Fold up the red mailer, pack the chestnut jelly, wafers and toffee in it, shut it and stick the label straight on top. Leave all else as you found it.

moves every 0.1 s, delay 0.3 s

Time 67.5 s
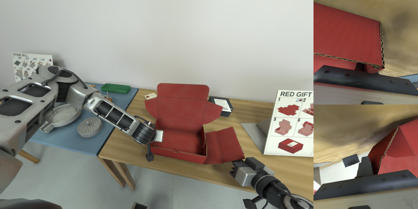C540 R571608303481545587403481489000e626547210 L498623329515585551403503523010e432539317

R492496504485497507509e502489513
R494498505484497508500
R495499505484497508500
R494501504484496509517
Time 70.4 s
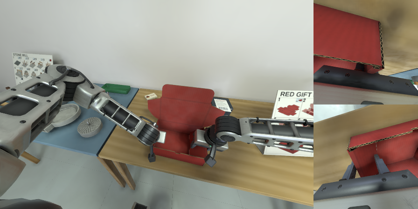C540 R548619309498597523403493523050e609540267 L498623329511585552403498523010e434539318

R507503509507501496500e497502502
R504502508505499502490
R505502505503497505460
R504502504502497507490
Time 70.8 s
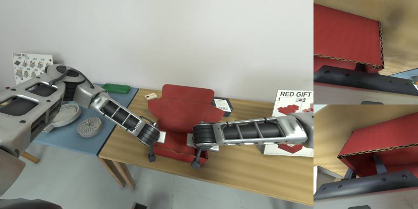C540 R552621312532589532408521533044e598541277 L498623329511585552403498523010e434539318

R503503503501497507490
R502502503501497506490
R502501502501498502490
R502501502500500500490
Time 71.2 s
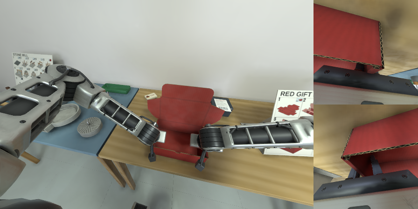C540 R553620314523589539405511530030e603541273 L498623329511585552403498522010e434539318

R502501501499501499490
R501501501499501498491
R501501502499501498492
R500502502499501499493
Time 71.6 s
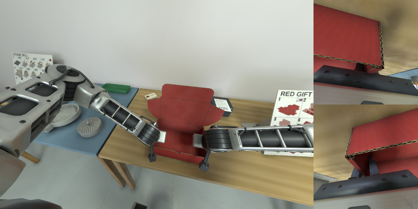C540 R554621314516590542404505527018e606541269 L498623329510585552403498522010e434539318

R499502502498502498494
R499502502498502498494
R499502502499502498494
hold
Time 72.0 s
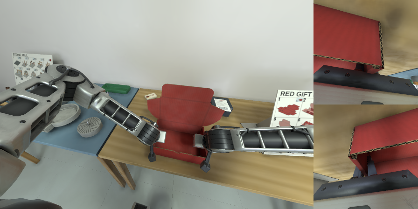C540 R554621314515589542404504526011e607541269 L498623329510585552403498522010e433539318

hold
R501505507506502495506
R501508511512502494500
R500512509510502497506
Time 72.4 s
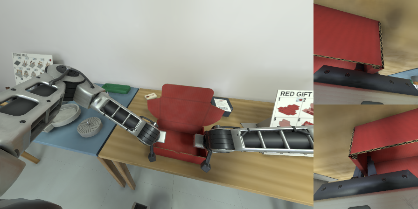C540 R554621314515590542403504526011e607541268 L498623329510585552403498522010e433539318

R499515506505501499500
R498513503501500500506
R499513503
R499512503
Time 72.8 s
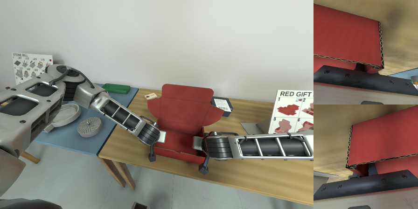C540 R555622316518583553404504527014e606544269 L498623329510585552403498522010e434539318

R499512503501501499510
R499513503e492506506
R500514503
hold
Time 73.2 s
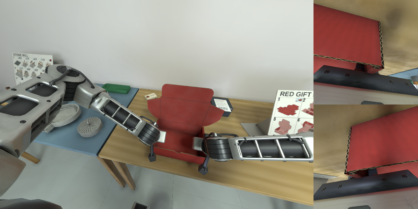C540 R555623316517584552404503527014e607544269 L498623330510585552403498522010e434539318

hold
hold
R500502502503500499500 L499501501504500501500e505499501
R499489501503498501514 L499489499503500499529
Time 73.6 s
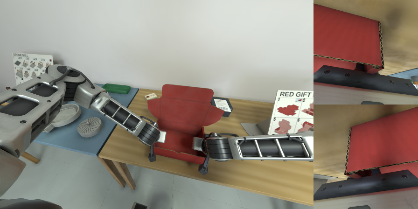C540 R554623316516584551404503526024e606544269 L498623330510585552403498522010e434539318

R501475499501499501500 L499474498500500500500
R501464496497500501500 L499463497497501501500
R501457495492500501500e506468495 L498458496492501503500e491466496
R503452495489500502500e507463491 L497457496489500503500e490463494
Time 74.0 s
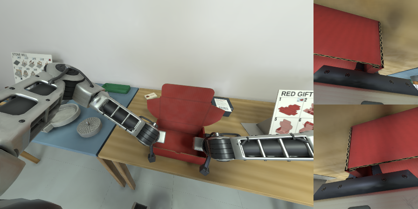C541 R554621315514584552403501524038e607542267 L498621328511584553402499522013e433537317

R517448492493503501500e515466478 L498472497493500502500
R532446489499507500500e522472464 L500491499
R539446489502508499500e524477456
R540446489502508499500e521482454
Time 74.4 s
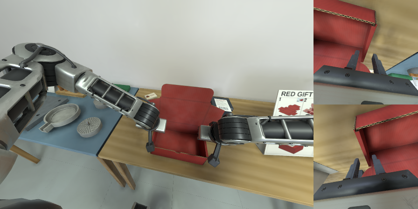C541 R556600313512590542403502524038e613526260 L497602327509590542403499523039e427522315

R540445489502508499500e517487455 L500500500
R541446493502509499500e512491461
R541452508502510499500e505492477
R540461527503510499500e498491496
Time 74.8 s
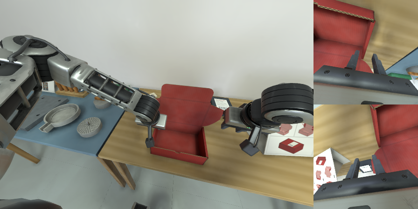C541 R570579308517589542406502534038e620519246 L497601326508591542403498523039e427522315

R533477546503509499500e491490518
R525491559502509498500 L500501500
R521499565502509498500
R520501567503508499500
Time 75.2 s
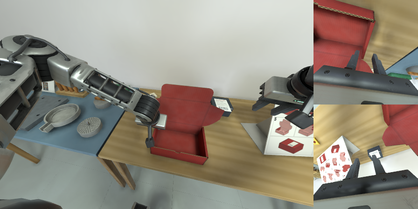C541 R589557314524587543412501548038e622514238 L497601326508591542403498523039e427522315

R520501567503508499500e472499545
R519501564503507498500e468501545
R515500553503506498500e470503537
R511500538503504499500
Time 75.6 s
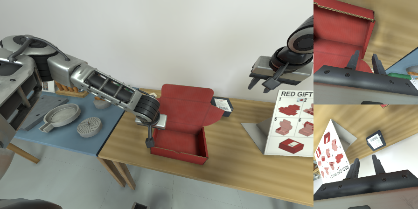C541 R598556338530586541419501558038e615513252 L497601326508591542403498523039e428522315

R506501520502502499500
R502501507
hold
hold
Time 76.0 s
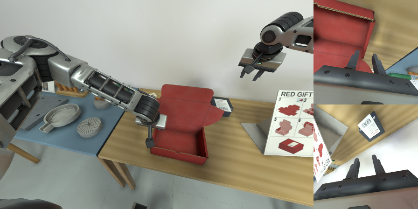C541 R605556362535584540424500566038e602514270 L497602326508591542403498523039e428522315

hold
hold
hold
R499501499
L499500500
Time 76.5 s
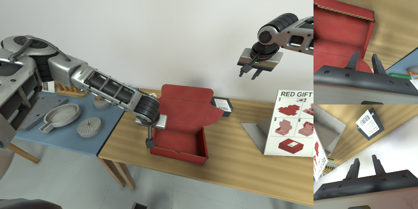C541 R605556363536584541425500566038e601514270 L497602326508591542403498523039e428522315

hold
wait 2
R493497485498498503500 L488489493494500498500
R484495468496495505537 L474478484489501497500
R476491453495493506500e524492470 L461469477485502495500
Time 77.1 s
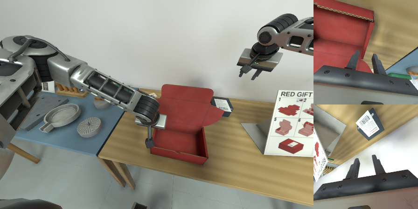C541 R605556362536584541425500566038e602515270 L496602326508591542403498523039e427522315

R471491445493491508500e524492466 L452468473481503494500
R469492441492490509500e522496467 L444482472478504494500
R468495440492490510500e520500468 L442498472478504494500
R468506441491490510500e518505470 L453508478483503495500
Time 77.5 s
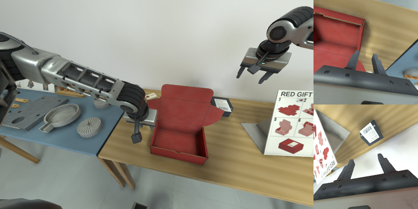C541 R599554350528588539421499561075e608512262 L486593321512595528403505524039e411518308

R470519443491490510500e517511472 L468510486488502496500
R473533448491490510500e515516476 L483508493
R475543453491490510500
R476548456491490510500
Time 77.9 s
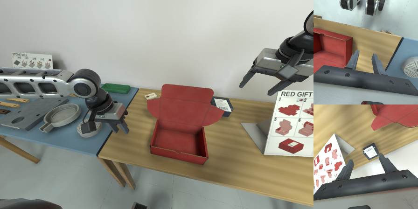C541 R585553325511594532413493549075e618512247 L464589310522597500406522525039e385526286

R476549457491490509500
R476548457492490509500
R477545459493491509500
R483536467494493507500
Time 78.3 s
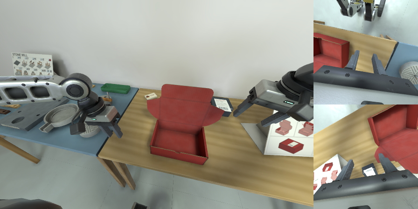C541 R574570304493598521408486536075e623521237 L459592308524597494406524525039e381528281

R488524478495495505500
R494512489
R498504496499499501500e500499499
Re499496501
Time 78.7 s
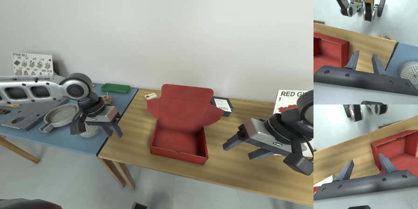C541 R564589287479597509406478526075e626529231 L459592308523597494406524525039e381528282

hold
hold
L515499500500503503500
L531498500502506505500
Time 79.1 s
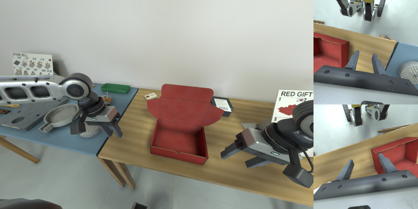C541 R563592284477597506406476524075e626529231 L459592308523597494406524525039e381528282

L546498501503508507500
L554497501503510509500
L558497500504511510500e577476550
L557497500504511509500e577479537
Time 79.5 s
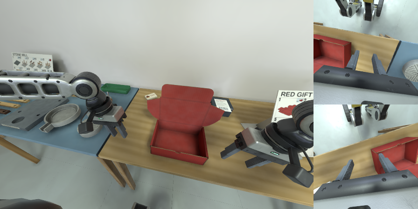C541 R563592284477597506406476524075e626529230 L466591308519598494406520529039e388524290

L546497501503509507500
L531498500502506505500
L515499500
L505499500
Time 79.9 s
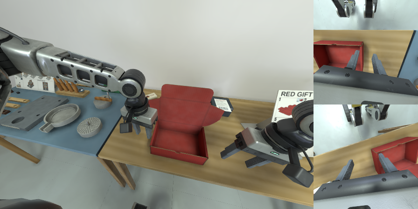C541 R563592284477597506406476524075e626529231 L492590308503600498411503546039e424514312

hold
hold
hold
B500500504
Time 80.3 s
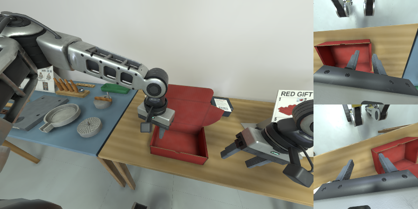C541 R563592284477597506406476524075e626529231 L499589308500600500413500549039e430513314

B500500509
B500500516
B500500523
R499500501 B500500530
L499500500 B500500535
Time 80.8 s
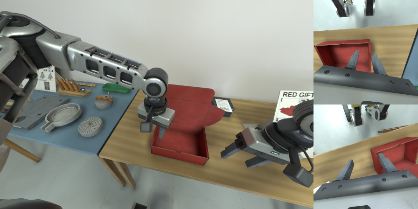C541 R563592284476597506406476524075e626529232 L499589308500600500413500549039e429513313

B500500541
B500500547
B500500553
B500500558
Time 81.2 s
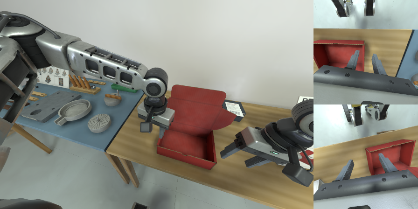C541 R562592284477597506406476524075e626529231 L498589308500600500413500549039e430513313

B500500562
B500500566
B500500570
B500500574
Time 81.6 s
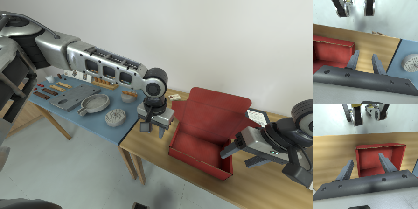C541 R562592284476597506406476524075e626529231 L498589308500600500413500549039e430513313

L499500500 B500500577
B500500580
B500500582
B500500583
